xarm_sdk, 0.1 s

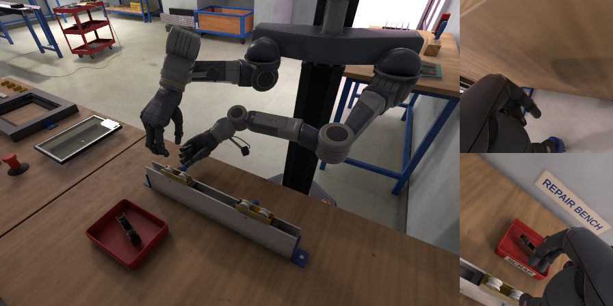R 542 -329 202, 1 1 -100, 98 -22 1, 36, tips 15 21 124, 24 72 125, 6 72 125, -10 40 66, -21 39 60. L 474 -350 63, 97 -24 4, 14 69 71, 20, tips 17 -22 125, 16 -69 125, 6 -44 74, -10 -40 66, -21 -39 59. Base. Camera 935 -25 575, -71 -27 -65, -33 94 -2
right.set_servo_cartesian([541.6, -329.2, 202.5, 179.3, -0.5, 77.2])
right.set_gripper_position(318)
right.move_thumb(14.9, 21.4, 124.1)
right.move_index(24.0, 72.3, 125.5)
right.move_middle(6.3, 72.2, 125.2)
right.move_ring(-10.0, 40.3, 66.3)
right.move_little(-21.5, 38.8, 59.6)
left.set_servo_cartesian([474.1, -350.0, 63.4, 86.9, 45.1, 74.1])
left.set_gripper_position(173)
left.move_thumb(16.6, -21.7, 124.7)
left.move_index(15.5, -68.8, 125.4)
left.move_middle(6.1, -43.6, 74.4)
left.move_ring(-9.7, -40.0, 66.1)
left.move_little(-21.5, -39.4, 59.0)
base.move(0.0, 0.0, 0.0)

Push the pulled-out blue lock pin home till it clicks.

right.set_servo_cartesian([544.1, -330.9, 200.3, 179.4, -0.5, 77.2])
right.set_gripper_position(319)
right.move_thumb(14.8, 21.0, 124.0)
right.move_index(23.9, 71.8, 125.4)
right.move_middle(6.3, 72.3, 125.2)
right.move_ring(-10.0, 40.4, 66.3)
right.move_little(-21.2, 38.7, 59.6)
left.set_servo_cartesian([492.1, -352.1, 62.9, 87.3, 44.9, 74.3])
left.set_gripper_position(45)
left.move_thumb(14.6, -25.6, 124.2)
left.move_index(15.4, -69.0, 125.4)
left.move_middle(6.0, -43.8, 74.6)
left.move_ring(-9.8, -40.0, 65.9)
left.move_little(-21.5, -39.4, 60.0)
base.move(-0.1, 0.0, 0.0)
